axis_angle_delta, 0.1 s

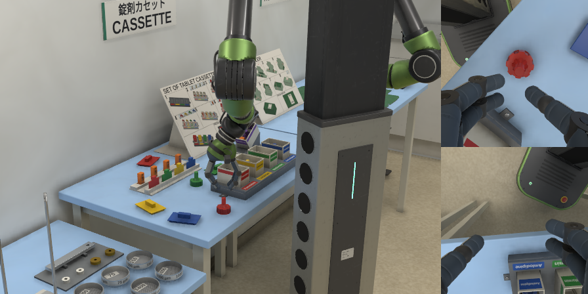R 221 -228 154, 0 1 -100, -49 87 1, 68, tips 0 -43 145, 12 42 147, -12 42 147. L 127 255 88, -2 -6 -100, 34 94 -7, 22, tips 0 20 146, 12 -19 146, -12 -18 146. Base. Camera -1414 1069 860, 83 -43 -35, -46 -89 0

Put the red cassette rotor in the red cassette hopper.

right position: 0.0 -0.1 0.0; rotation: 0.30 0.95 0.02 0.1; gripper: 6.8; thumb: 0.0 0.0 0.0; index: 0.0 0.0 0.0; middle: 0.0 0.0 0.0
left position: -1.1 0.9 -1.3; rotation: 0.00 -0.03 1.00 1.5; gripper: 2.2; thumb: 0.0 0.0 0.0; index: 0.0 0.0 0.0; middle: 0.0 0.0 0.0
base: 0.0 0.0 0.0
